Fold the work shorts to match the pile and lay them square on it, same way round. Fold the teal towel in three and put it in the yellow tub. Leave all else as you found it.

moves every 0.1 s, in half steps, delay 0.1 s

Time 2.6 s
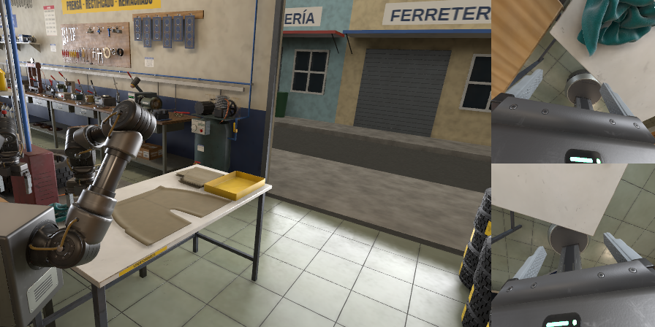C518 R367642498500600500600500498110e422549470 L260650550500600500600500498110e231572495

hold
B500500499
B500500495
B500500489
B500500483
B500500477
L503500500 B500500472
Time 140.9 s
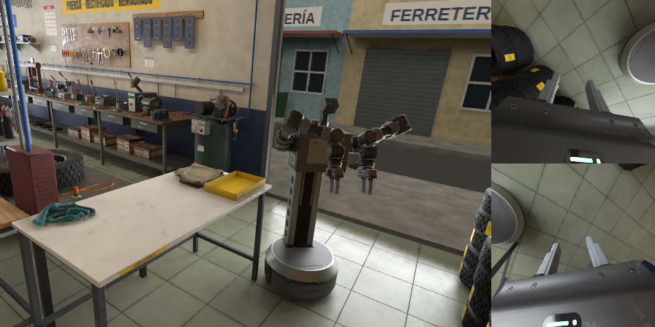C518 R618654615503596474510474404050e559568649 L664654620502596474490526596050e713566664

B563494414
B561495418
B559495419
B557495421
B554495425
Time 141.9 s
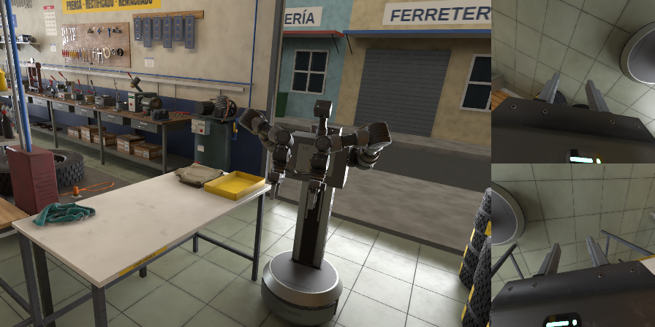C518 R538654587489597476459474412050e505568646 L579654567489597476541526588050e645566579

B530498461
L503498502 B525498470
R504498501 L504498501500500500500 B519499476
B513499485
R506498499 L506498499 B507499491
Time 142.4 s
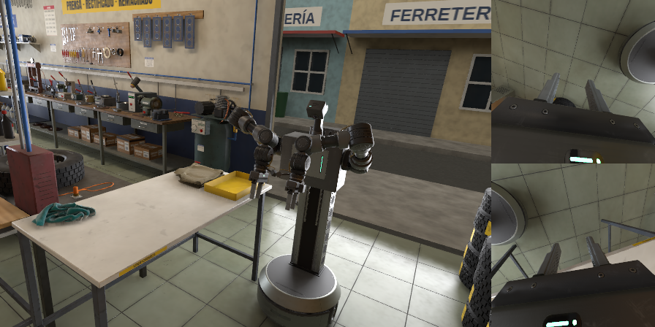C518 R520654586487597478450474418050e494568648 L559654562487597478550526583050e625566566

L506498502 B504499495
B506499498
R502498501 B514499498
B523499500
B532499504
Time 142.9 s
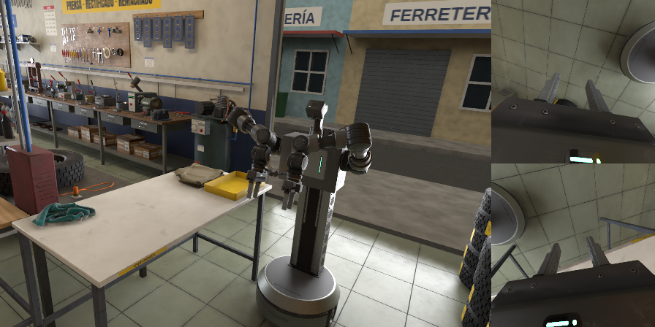C518 R515653584486596478448473419050e491568646 L554653559486596478552527581050e620566561

B541500507
B548500508
B554500508
B560501507
B565501508
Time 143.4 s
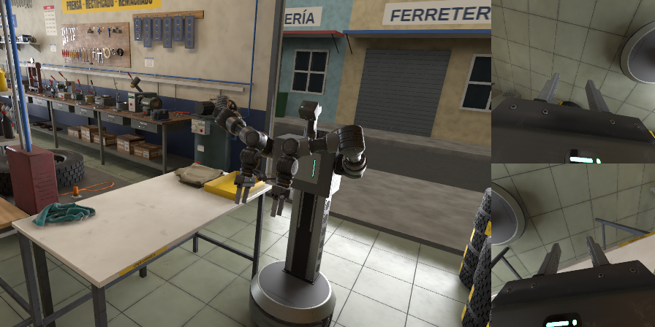C518 R501653563486596478448474419050e477568625 L540654538486596478552526581050e606566540

B570501506
B573501504
B575502504
B575502503
B574502501
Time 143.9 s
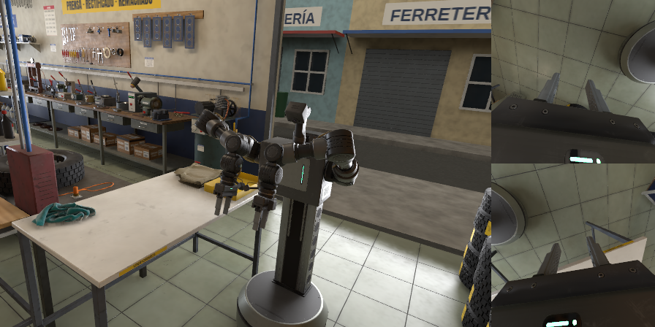C518 R481654531486597478449474418050e456568593 L520654506486597478551526582050e586566509

B573502499
B570501498
B566501497
B563501497
B557501498
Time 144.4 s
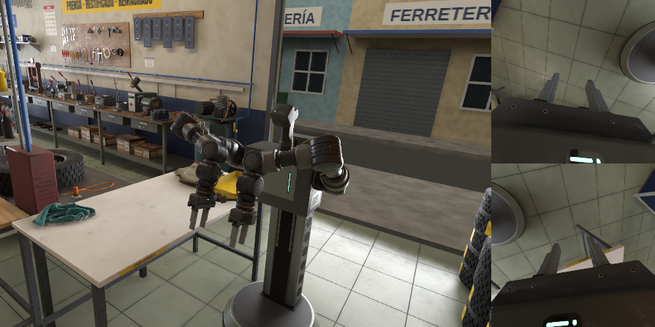C518 R462654501486597478449474418050e437568563 L501654476486597478551526582050e567566480

B550501497
B543501497
B535501497
B527501497
B518501497
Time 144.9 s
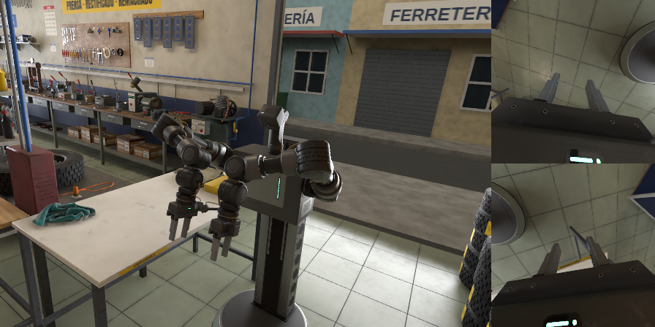C518 R450654483486597478448474418050e426568546 L489654459486597478551526582050e555566462

B509501498
hold
hold
hold
hold
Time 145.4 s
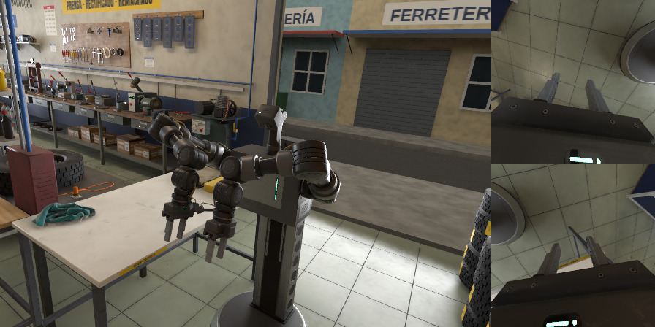C518 R448653483486596478448474419050e424568545 L487653458486596478552526581050e553566460

hold
hold
hold
B500500500
B502500497
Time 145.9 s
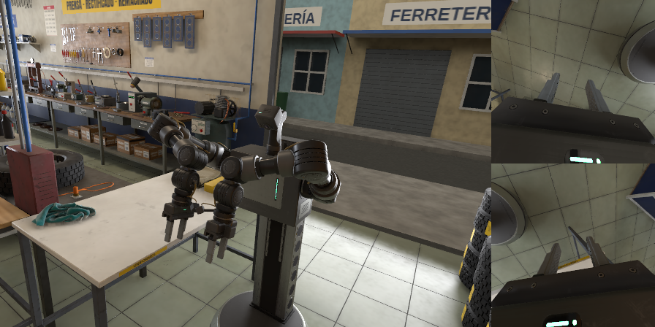C518 R448654482486597478448474419050e424568545 L487654457486597478552526581050e554566460

B507500490
B513500479
R496502499 B519499468
L494502501 B526499457
B532498449
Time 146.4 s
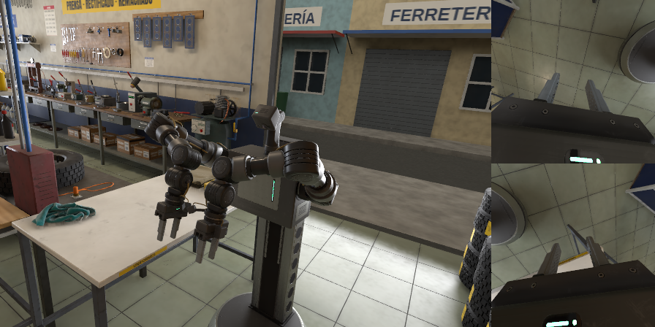C518 R437653484484596479442474423050e417568548 L475654456484596479557526578050e540566454

B537498440
R497502500 L496502499 B542497433
B546496428
R498500503 B550496421
B552495419
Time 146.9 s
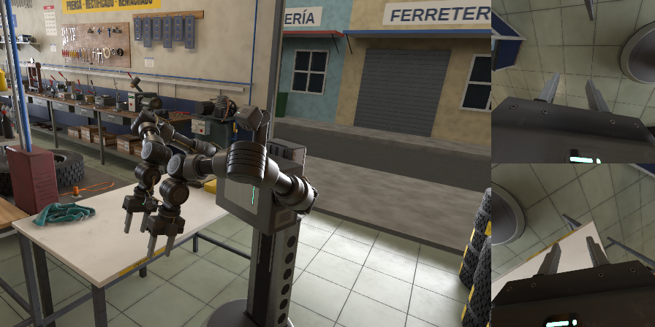C518 R403654494480597483426474438050e398568561 L432654459480597483574526562050e496566442

B554495417
B557494413
L500498503 B558494413
B557495415
B557495418
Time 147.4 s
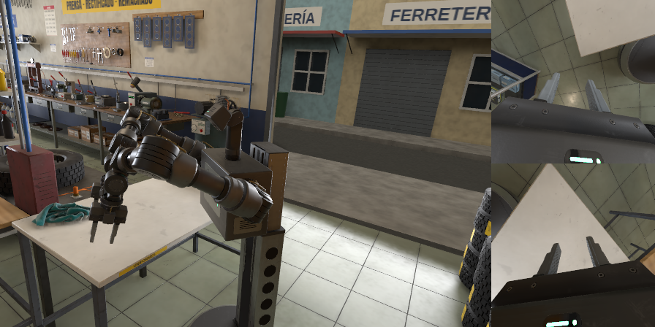C518 R362654520476597490411474464050e379568585 L380654477476597490589526537050e436566442

B556495419
B553495421
B550495426
B547496431
B543496439
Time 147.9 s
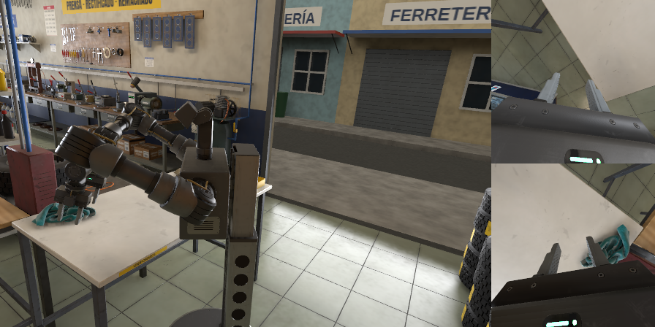C518 R334654554474597497404474490050e368568612 L338654508474597497596526510050e382566458

L502498497 B538497445
B534497452
R501498498 B527498462
B522498470
R502498497 L504498498 B515498479
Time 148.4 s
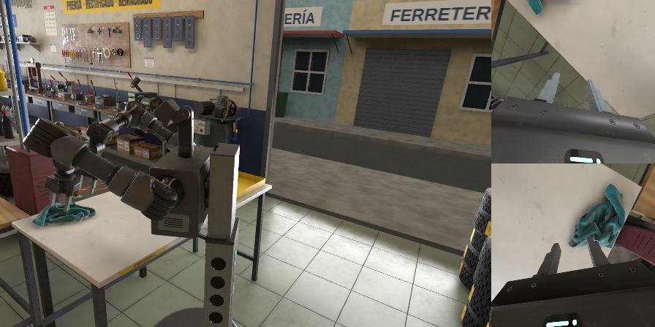C518 R321654577474597501404474506050e365568628 L318654531474597501596526494050e353566474

B509499487
R501498496 L504498495
hold
R502498497
L500500500
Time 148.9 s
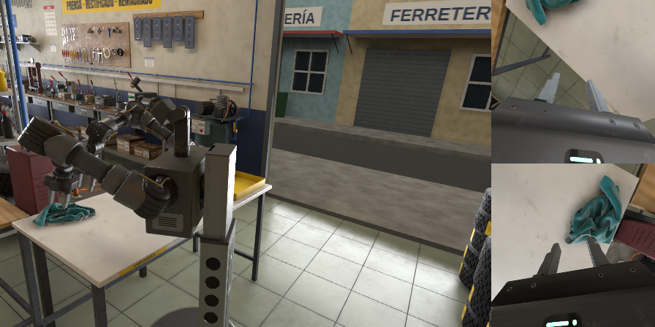C518 R320653578474597502404474508050e364568629 L316654532474597502596526492050e349566475

hold
hold
hold
hold
hold
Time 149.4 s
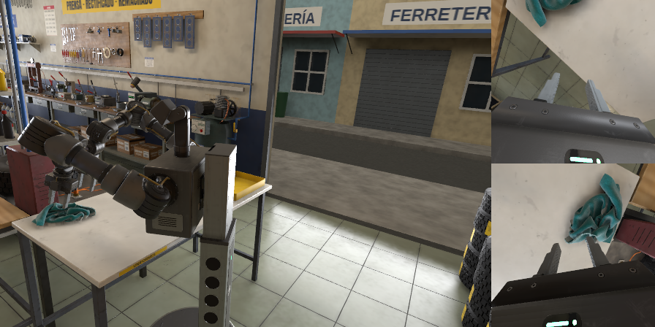C518 R320654579474597502404474508050e364568630 L316654533474597502596526492050e349566476

hold
R487500510497504498500 L488500509503494500500 B500500500
R476502519494506498503 L475502516507490498500
R460506533491512496500 L460504527511482496500
R450510540488514496504 L450508533515478494500
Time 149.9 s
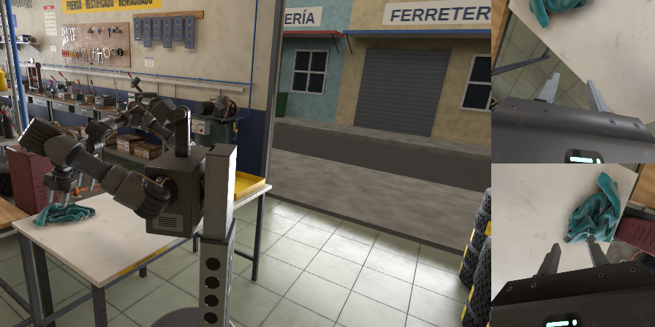C518 R316654582475597500404476513053e364570632 L312654536475597504597525498050e348568477

R444512545486516495500 L447510538515476494500
R444514545486516495500 L445512536516476495500
R445518544486516495500 L447514538516476495500
R445520544486516495503 L445516536516476495500
R446524542486514495500 L448522536515476494500
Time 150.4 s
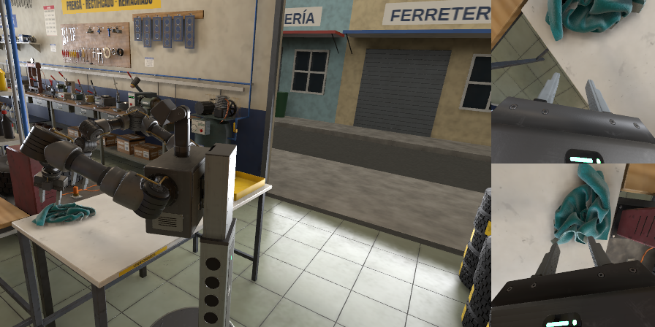C518 R303658592480598492406483528057e362578638 L299657544479597512596518521050e344577483

R446528542486514495500 L448524536514476495500
R447532540486514495500 L448528536514476495500
R448534539488516496503 L449530534515478496500
R448536539488516496500 L450532533515478496500
R450538537488514496500 L452532531514478495500
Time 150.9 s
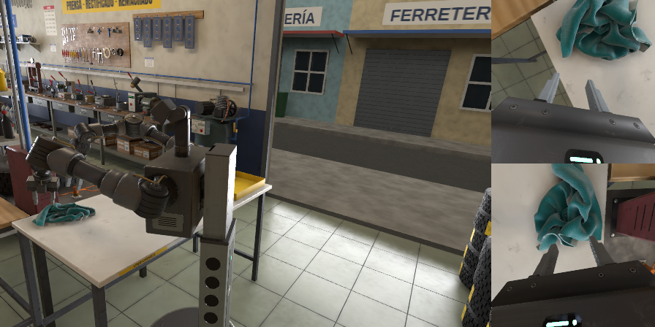C518 R290665602483597484409491540060e358587638 L287664552480596520591511540050e341587492

R450538537488512496500 L452534531514478495500
R452540537490512497500 L454536531512480497500
R456540535490512497500 L458536529512482497500
R461538528491512496503 L462532524510484497500
R470532523492510497500e485534466 L468528519510486497500
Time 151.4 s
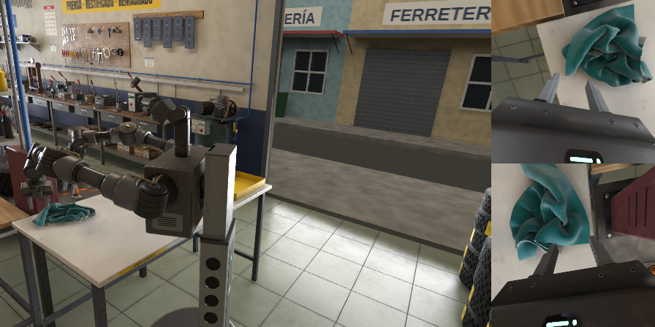C518 R279675610485596476413498550060e353598632 L277672559480595526584502555050e340599504

R479524514496508499500e492526474 L479520514507490498500
R488512509 L490512507
L496502505502498501500
R500498503500500500500 L498500499
hold
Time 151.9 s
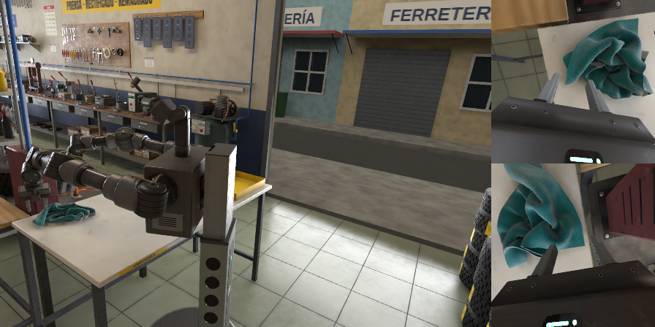C518 R276678612484596475415500553063e352602628 L274675561480594528581500559050e341603508

hold
hold
R500500500
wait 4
R501500498
hold
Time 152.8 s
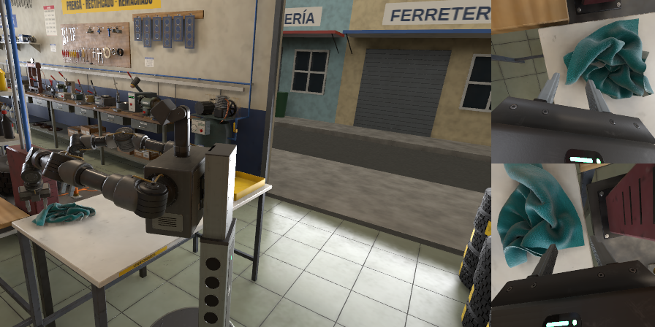C518 R276678612485596475415500553063e352602628 L273675561480594528581500559050e341603508

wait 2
R499504502 L500506500
R496508502 L500514500
R496516502 L500524500
R495520504500500500497 L500528500
R496524505 L501532498
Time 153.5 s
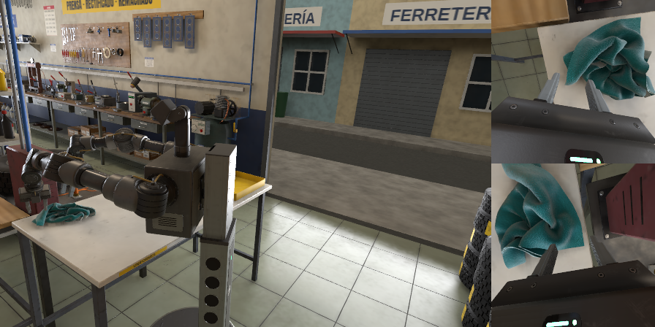C518 R276680613485596475415500553063e352604627 L273678561480594528581500559050e341605508

R496524505 L501530498
R498524503 L501532498
R497526500 L500530500e502516501
R499528502 L499528502e500514503
R499528502 L499528502
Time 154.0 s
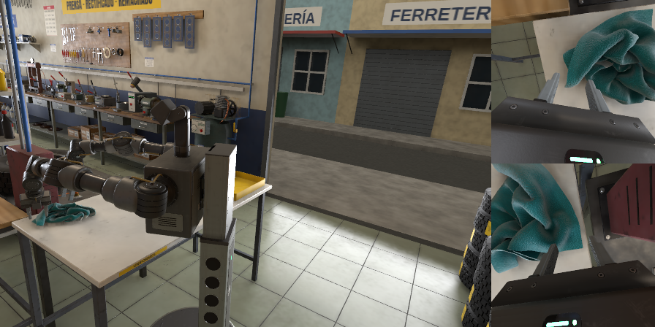C518 R275686613485596475415500553060e351609625 L273685561480594528581500559050e340609508

R499528502 L499528502
R499530502 L499528502
R500530500 L499524502
R498526499 L499522504
R500522500 L500516503
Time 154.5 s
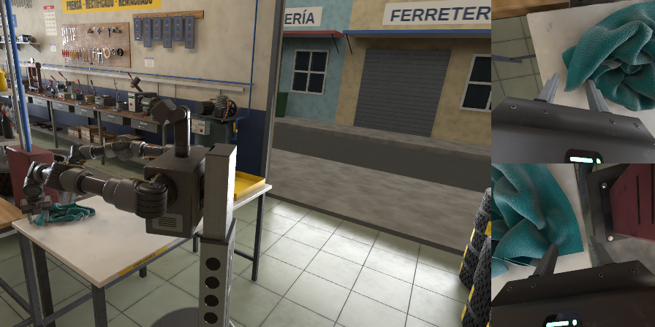C518 R275693614485596475415500553060e350614624 L273692561480594528581500559050e341614510

R500516500 L500512503
R500508500 L498506499
hold
hold
hold
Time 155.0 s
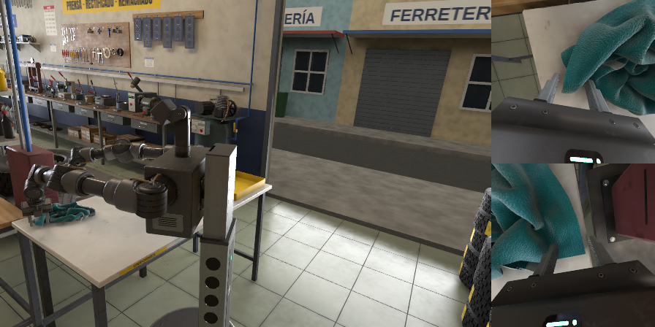C518 R275695614485596475415500553060e350616624 L273694562480594528581500559050e341615511

R500504500500500500496 L501498498
R500504500500500500491 L502494497500500500495
L502494497
L501496498
hold
hold
